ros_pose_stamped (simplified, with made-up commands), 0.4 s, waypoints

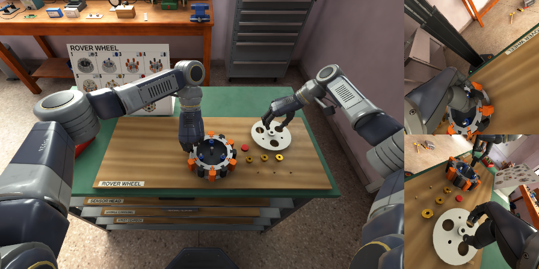R 584 -285 83, 0 1 -100, 0 100 1, 38, tips 15 20 125, 24 73 125, 6 73 125, -10 40 66, -21 39 59. L 470 47 119, 12 -2 -99, 99 -1 12, 9, tips 15 -29 124, 15 -62 125, 7 -45 62, -10 -43 56, -22 -41 51. Base. Head 0 52. Camera 110 -1 637, 61 0 -79, 0 -100 0
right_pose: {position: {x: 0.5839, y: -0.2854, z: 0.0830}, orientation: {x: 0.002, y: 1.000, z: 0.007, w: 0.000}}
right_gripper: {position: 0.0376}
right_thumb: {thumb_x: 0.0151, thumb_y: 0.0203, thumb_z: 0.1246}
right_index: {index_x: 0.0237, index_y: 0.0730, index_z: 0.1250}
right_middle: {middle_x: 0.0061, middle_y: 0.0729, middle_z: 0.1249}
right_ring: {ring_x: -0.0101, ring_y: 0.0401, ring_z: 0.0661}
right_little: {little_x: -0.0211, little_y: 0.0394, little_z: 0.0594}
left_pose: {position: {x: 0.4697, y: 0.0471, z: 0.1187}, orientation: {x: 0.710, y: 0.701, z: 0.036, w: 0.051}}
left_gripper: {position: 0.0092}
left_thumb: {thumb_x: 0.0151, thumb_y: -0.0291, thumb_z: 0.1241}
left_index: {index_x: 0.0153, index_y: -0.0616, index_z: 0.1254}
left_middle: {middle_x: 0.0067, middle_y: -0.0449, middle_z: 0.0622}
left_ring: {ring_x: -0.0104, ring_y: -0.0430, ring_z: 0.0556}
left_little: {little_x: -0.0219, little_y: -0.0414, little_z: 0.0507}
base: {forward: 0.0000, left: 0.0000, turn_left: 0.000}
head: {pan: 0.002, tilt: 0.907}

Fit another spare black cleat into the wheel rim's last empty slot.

right_pose: {position: {x: 0.5838, y: -0.2852, z: 0.0831}, orientation: {x: 0.002, y: 1.000, z: 0.001, w: -0.004}}
right_thumb: {thumb_x: 0.0148, thumb_y: 0.0200, thumb_z: 0.1247}
right_index: {index_x: 0.0238, index_y: 0.0730, index_z: 0.1250}
right_middle: {middle_x: 0.0061, middle_y: 0.0730, middle_z: 0.1249}
right_ring: {ring_x: -0.0102, ring_y: 0.0407, ring_z: 0.0653}
right_little: {little_x: -0.0214, little_y: 0.0394, little_z: 0.0588}
left_pose: {position: {x: 0.4642, y: 0.0467, z: 0.1156}, orientation: {x: 0.710, y: 0.702, z: 0.030, w: 0.044}}
left_gripper: {position: 0.0000}
left_thumb: {thumb_x: 0.0171, thumb_y: -0.0495, thumb_z: 0.1171}
left_index: {index_x: 0.0188, index_y: -0.0430, index_z: 0.1183}
left_middle: {middle_x: 0.0066, middle_y: -0.0450, middle_z: 0.0622}
left_ring: {ring_x: -0.0102, ring_y: -0.0424, ring_z: 0.0557}
left_little: {little_x: -0.0214, little_y: -0.0411, little_z: 0.0513}
base: {forward: 0.0001, left: 0.0002, turn_left: 0.000}
head: {pan: 0.018, tilt: 0.901}
